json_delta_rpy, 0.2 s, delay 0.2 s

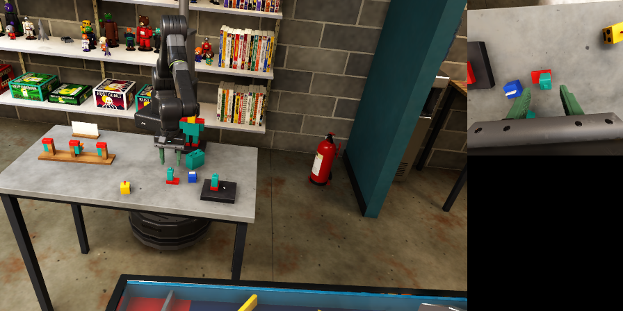R 583 300 98, 0 0 -100, 27 -96 0, 49. Base. Camera 1576 818 852, -81 -22 -54, -31 95 8

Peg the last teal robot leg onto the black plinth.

{"arm": {"position": {"x": -0.3, "y": 0.5, "z": -23.1}}}
